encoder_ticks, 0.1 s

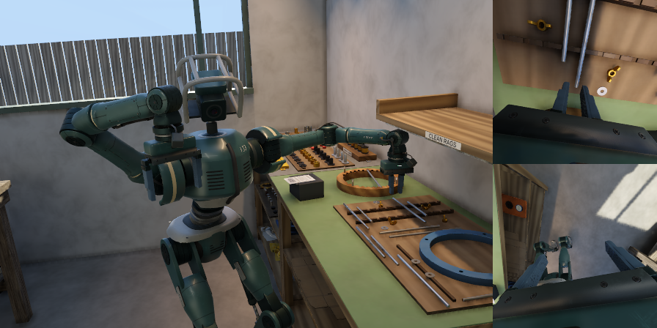R joints -14 133 38 94 -47 101 -152, 383 -323 315, 0 0 -100, 0 -100 0, 110. L joints 98 89 -94 84 -91 94 -39, 370 587 58, 0 0 -100, -55 -84 0, 22. Torso joints 317. Base. Camera 1203 -693 623, -78 55 -28, 59 80 -7
1886,3559,2477,3117,1517,3199,323,110,3168,3065,977,3004,1018,3120,1609,22,317,0,0,2048

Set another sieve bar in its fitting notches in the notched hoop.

1885,3559,2477,3116,1517,3199,322,110,3149,2978,982,2964,1031,3103,1674,22,317,0,0,2048
